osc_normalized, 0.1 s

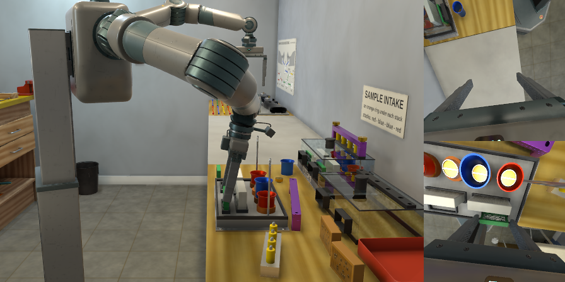R 325 -384 80, -18 8 -98, -40 -92 0, 90. L 750 275 327, 0 0 -100, -89 46 0, 128. Base. Camera -164 -1388 483, 39 89 -22, 92 -40 0

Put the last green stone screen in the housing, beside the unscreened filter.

[0.000, 0.000, 0.000, 0.000, 0.000, 0.000, -0.41, 0.000, 0.000, 0.000, 0.000, 0.000, 0.000, -1.00, 0.000, 0.000, 0.000]
